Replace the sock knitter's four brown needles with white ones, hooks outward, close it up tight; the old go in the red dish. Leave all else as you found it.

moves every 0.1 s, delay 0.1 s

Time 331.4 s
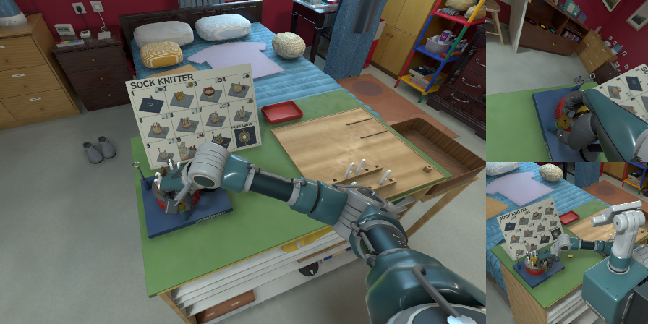C548 R458639339499600500412499548029t515525625i524569625m506568625r490540566l478539559e559607311 E480547

hold
Rt500505500i500496500m500495500
Rt500500499i500496501m500499500
Ri500496500
Rt500506499i499499500m499497499
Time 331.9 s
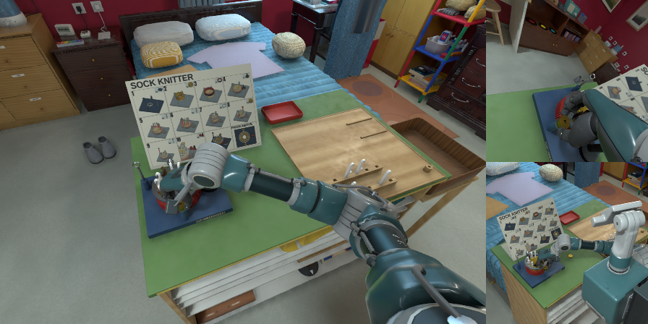C548 R458639339499600500412499548022t515527624i524564626m507564626r490540566l479540560e559607311 E480547

Rt501513497i499497498m499494498r500500498l500500498
R500500498500497500500r500500497
R499500498500479500500t501513497i499496499l500500497
R499500499500460499500t501513497i499495499m500494498r500500497
R499500499500449499500r500500497l501500498
R499500499500447500500t501515496i499493498m500492497r500500497l501501498e483487514
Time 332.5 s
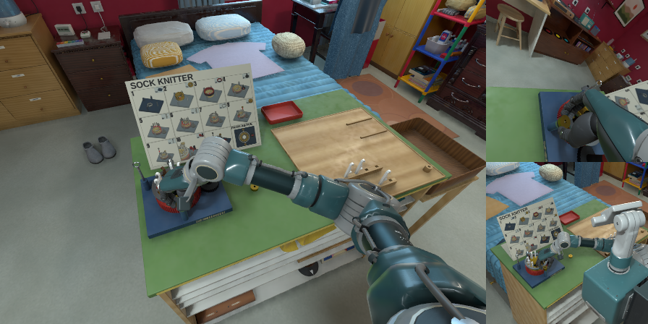C548 R458639339500600500401500514019t515530624i524565625m506563625r490540563l479540556e558601315 E480547

R499500498500445500500t501517495i499492498r500500497l500501498
R499500498500444500500i499492497r500500497l500500498
R499500498500443500500t500517495l500500498
R499500498500443500500r500501497l500500498
R499500498500443500500
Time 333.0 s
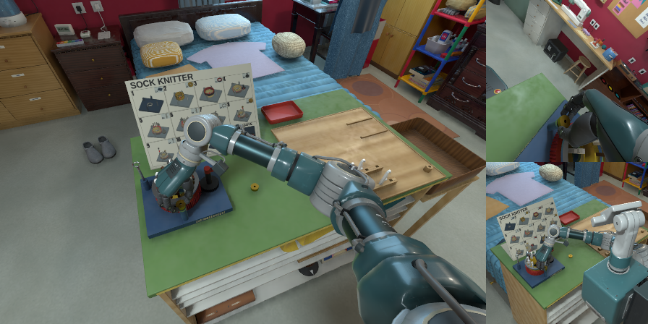C548 R458638339500600500431500428018t515530624i524564625m506563625r491540559l479540553e540595321 E480547

R500500497500444499500
R500499497500461499500r499501499l500501499
R500499498500482499500
hold
R500500498501499500500t500518494i499494498r500502499l500501499
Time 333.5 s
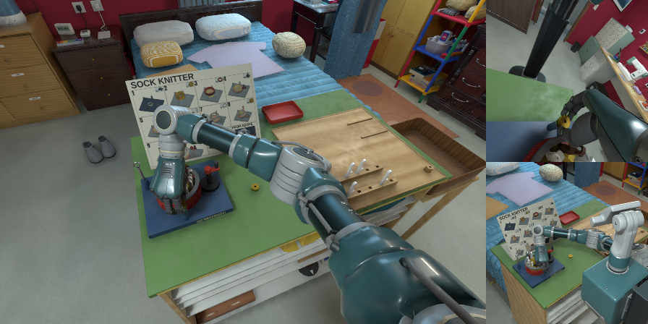C548 R459638339500600499488499401018t515530625i524563625m506563625r490541557l478541552e527590323 E480547

hold
hold
Rt500511497i499496499m500495498
R500500497500505499500t500502500i500499500m500499500r500499500
R500500498500523499500t500499500i500501500m500501500
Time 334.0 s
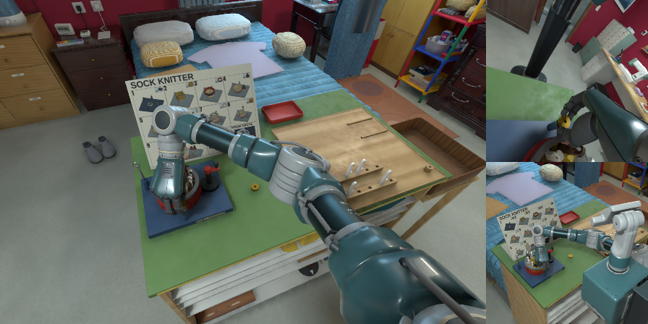C548 R459638339499600499488499401018t515530625i524564625m506563625r490543556l478542551e526590323 E480547

R500500498500542500500t500499500i500502500m500502500l500500501e538513497
R500500499500554500500t501499500i500503500m500503500
R501500499500557500500t501498500i500503500m500503500
R500500499500557501500t501496499i500504500m500505500r500499502l500500501
R499499499500557501500t500497499i500502500r500499506l501497503
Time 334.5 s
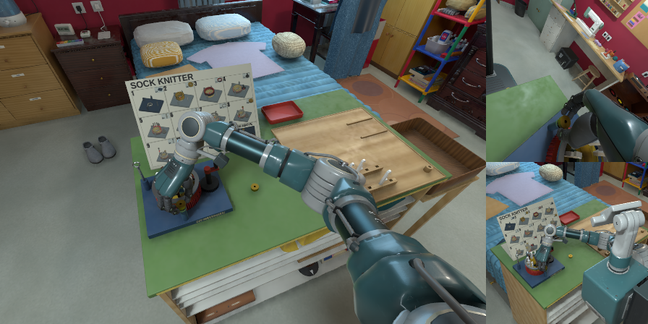C548 R459639339501600500417500444026t515526625i524568625m506567625r490542556l478542552e548597319 E480547

R499499499500556501500m501503500r500499505l501498503
R499499499500555501500l501498506
R499500499501554501500r500500502
R499500499501552501500r500500502l500499504
R499499499501537501500r500500502l500500502
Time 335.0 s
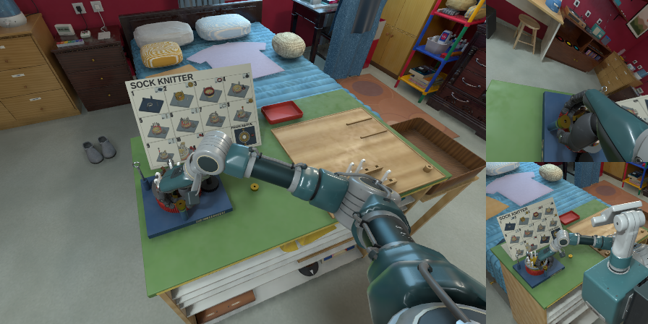C548 R458639339500600500403500525030t515524624i524569625m506570625r490540562l479539558e559602314 E480547

R499498499501518501500r500500502
Rr500500502
Rr500500502
Rr500500502
Rt500504501i500497501m500495500
hold
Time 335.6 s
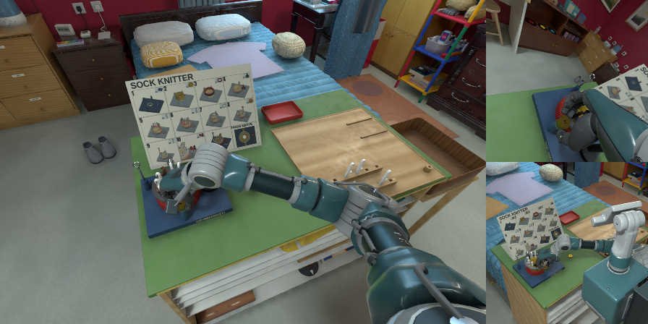C548 R458638339499600500412499548030t515524624i524569625m507570625r490540565l478539559e560605311 E480547

Rt500504500i500496500m500494500
Rt500506500i500494500m500494500
Rt500501500i500494500m500494500
R499500499i500495500m500499500
Rt501507498i499498499m500497498r500500499
